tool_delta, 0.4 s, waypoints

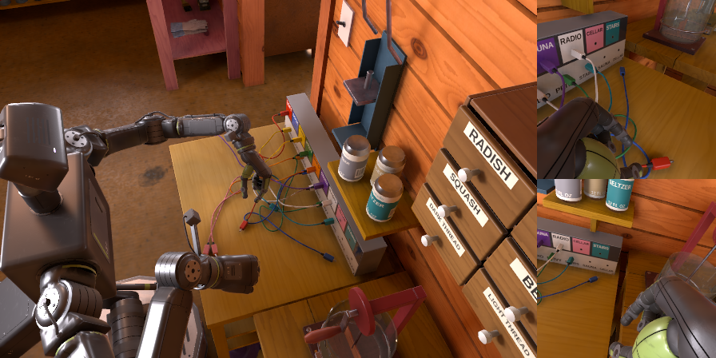R -52 871 437, -2 93 37, 100 0 5, 12, tips 15 28 125, 15 65 125, 6 44 74, -10 41 66, -22 39 59. L -41 1049 767, -26 75 -61, -93 -3 36, 11, tips 15 -28 124, 16 -65 126, 6 -43 74, -10 -40 66, -21 -39 60. Base. Camera 1125, 1 78 62, 100 -1 0

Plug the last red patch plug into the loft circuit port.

R500500500500500500501t500499500i499501500m500500500r500500500l500500500 L500502580495501511499t499499500i500500500m500500500r500500500l501500500 B500500500
